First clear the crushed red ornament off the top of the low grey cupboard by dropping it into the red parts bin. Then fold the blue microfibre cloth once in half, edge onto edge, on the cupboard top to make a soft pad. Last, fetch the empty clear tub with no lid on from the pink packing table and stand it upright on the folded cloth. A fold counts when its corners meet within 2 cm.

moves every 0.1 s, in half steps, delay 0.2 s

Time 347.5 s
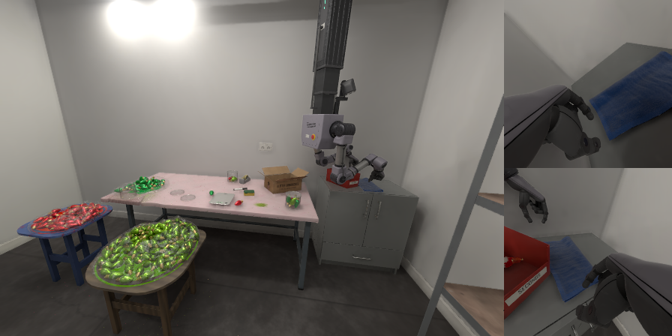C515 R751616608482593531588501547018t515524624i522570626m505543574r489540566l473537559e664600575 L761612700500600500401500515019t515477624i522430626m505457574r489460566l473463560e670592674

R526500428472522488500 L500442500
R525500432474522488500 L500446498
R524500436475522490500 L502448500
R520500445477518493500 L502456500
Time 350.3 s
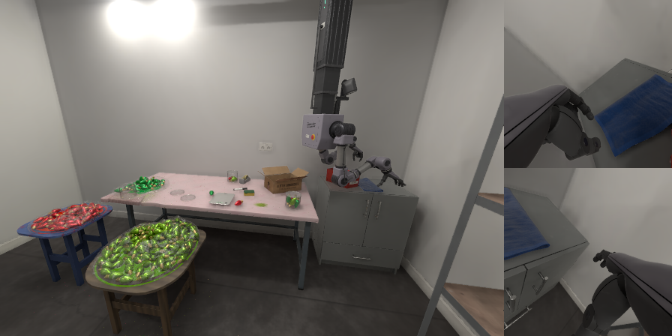C515 R758616570500600500599500516096t515462607i529632604m505634605r481633602l456623585e662600563 L764591690499600500402500519019t515477624i522430626m505457574r489460566l473463560e680586670

B487476466
B485473462
B483470458
B482467453
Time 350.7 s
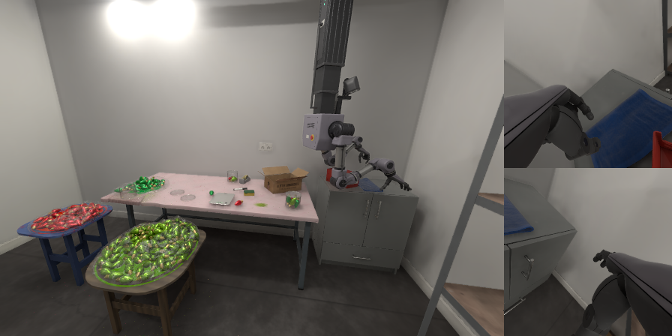C515 R750616549500600500600500507096t515462607i529632604m505634605r481633602l456623585e654600552 L767591668499600500404500528019t515477624i522430626m505457574r489460566l473463560e682586656

B480465450
B479463447
B477461444
B475457439
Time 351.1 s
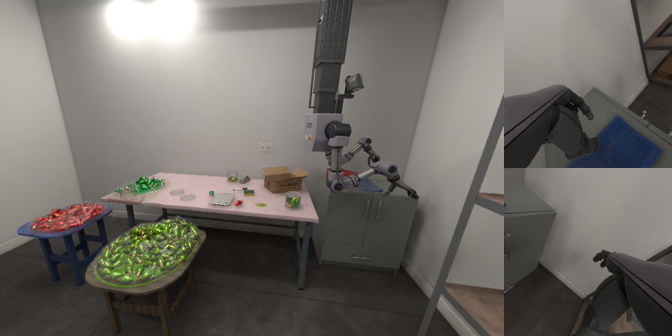C515 R732616514500600500600500491096t515462607i529632604m505634605r481633602l456623585e636600531 L767591629499600500410499543019t515477624i522430626m505457574r489460566l473463560e682586629

B474455436
B473454433
B472452430
B470449427
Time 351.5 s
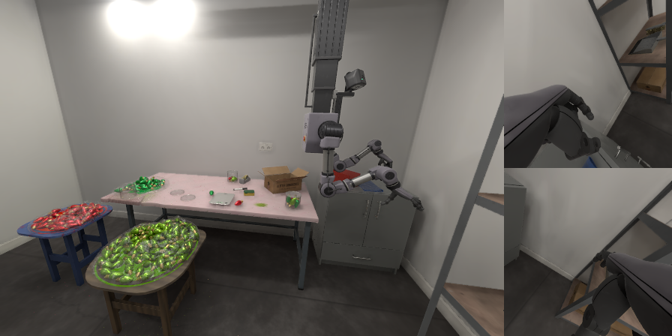C515 R708616482500600500597500475096t515462607i529632604m505634605r481633602l456623585e619600516 L762591590499600500418499557019t515477624i522430626m505457574r489460566l473463560e678586607

B468447424
B467446421
B466445419
B466444419
